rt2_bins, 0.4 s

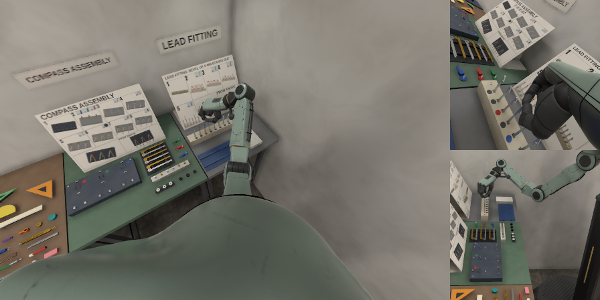R 661 253 905, -2 24 -97, 7 97 23, 0, tips 20 50 127, 25 62 129, 8 54 77, -14 52 68. Base. Head 14 56. Camera 97 16 1532, 54 14 -83, 25 -97 0

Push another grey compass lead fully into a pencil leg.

0 128 127 123 128 128 128 254 128 129 128 128 128 128 128 128 128 128 128 127 128 128 128 128 128
